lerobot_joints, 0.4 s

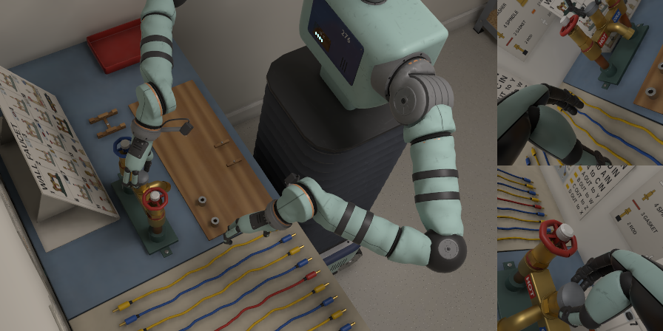R joints 78 31 -75 79 76 -63 59, 563 9 182, -2 0 -100, 86 51 -2, 31, tips 13 16 104, 20 60 105, 4 60 106. L joints 26 67 -36 127 65 -74 61, 412 239 153, 0 0 -100, -94 33 0, 71, tips 13 2 105, 20 -81 105, 5 -81 105. Torso joints 343. Base. Camera 813 695 1458, -32 -40 -86, -86 50 9
{"right_j1.pos": 78.0, "right_j2.pos": 30.6, "right_j3.pos": -74.9, "right_j4.pos": 79.1, "right_j5.pos": 76.0, "right_j6.pos": -62.9, "right_j7.pos": 58.8, "right_grip.pos": 38, "right_thumb_x.pos": 12.5, "right_thumb_y.pos": 16.5, "right_thumb_z.pos": 104.3, "right_index_x.pos": 20.1, "right_index_y.pos": 59.6, "right_index_z.pos": 105.0, "right_middle_x.pos": 4.4, "right_middle_y.pos": 60.1, "right_middle_z.pos": 105.7, "left_j1.pos": 25.7, "left_j2.pos": 67.4, "left_j3.pos": -36.2, "left_j4.pos": 127.0, "left_j5.pos": 64.6, "left_j6.pos": -73.9, "left_j7.pos": 61.4, "left_grip.pos": 87, "left_thumb_x.pos": 13.0, "left_thumb_y.pos": 2.1, "left_thumb_z.pos": 104.9, "left_index_x.pos": 20.4, "left_index_y.pos": -80.8, "left_index_z.pos": 105.4, "left_middle_x.pos": 5.5, "left_middle_y.pos": -81.2, "left_middle_z.pos": 105.2, "t1.pos": 342.8, "forward.pos": 0.0, "left.pos": 0.0, "turn_left.pos": 0.0}

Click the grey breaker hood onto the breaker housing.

{"right_j1.pos": 78.1, "right_j2.pos": 30.6, "right_j3.pos": -74.9, "right_j4.pos": 79.0, "right_j5.pos": 76.2, "right_j6.pos": -63.0, "right_j7.pos": 58.7, "right_grip.pos": 48, "right_thumb_x.pos": 12.5, "right_thumb_y.pos": 11.8, "right_thumb_z.pos": 104.4, "right_index_x.pos": 20.1, "right_index_y.pos": 64.5, "right_index_z.pos": 105.1, "right_middle_x.pos": 4.4, "right_middle_y.pos": 65.8, "right_middle_z.pos": 105.8, "left_j1.pos": 25.7, "left_j2.pos": 67.3, "left_j3.pos": -36.3, "left_j4.pos": 126.9, "left_j5.pos": 64.6, "left_j6.pos": -73.9, "left_j7.pos": 61.3, "left_grip.pos": 88, "left_thumb_x.pos": 13.0, "left_thumb_y.pos": 2.1, "left_thumb_z.pos": 104.9, "left_index_x.pos": 20.4, "left_index_y.pos": -80.9, "left_index_z.pos": 105.4, "left_middle_x.pos": 5.4, "left_middle_y.pos": -80.6, "left_middle_z.pos": 105.1, "t1.pos": 342.9, "forward.pos": -0.1, "left.pos": 0.0, "turn_left.pos": 0.0}
